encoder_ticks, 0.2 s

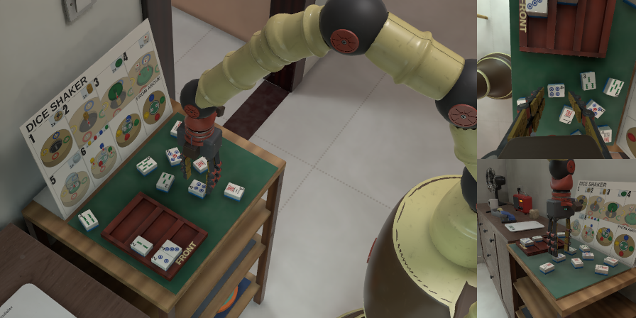R joints -3 29 30 84 0 36 -85, 639 31 64, 1 0 -100, 100 -3 0, 54. Torso joints 252. Camera 197 887 1396, 23 -56 -79, -90 -42 4
2016,2383,2393,3004,2051,2453,1075,54,252

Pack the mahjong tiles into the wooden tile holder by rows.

2016,2383,2394,3005,2050,2450,1072,54,252
